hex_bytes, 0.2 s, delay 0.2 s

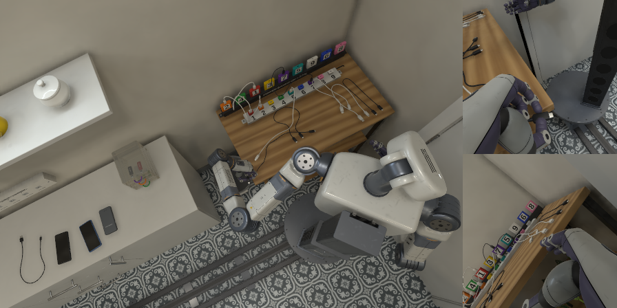R 482 1415 453, -92 -2 40, 40 -1 92, 96, tips 15 -12 123, 21 106 124, 4 106 125, -13 107 122, -28 104 102. L -105 1421 339, 12 90 -42, -96 0 -28, 2, tips 18 -34 106, 19 -58 108, 6 -44 65, -10 -43 57, -21 -41 52. Base. Camera 2256, -13 94 32, 99 13 0

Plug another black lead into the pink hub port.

8008008008008008000008008008008008008008008008008008008008008008007C37067E8877802705FFF800800800800800800800800800800800800800800800800800800
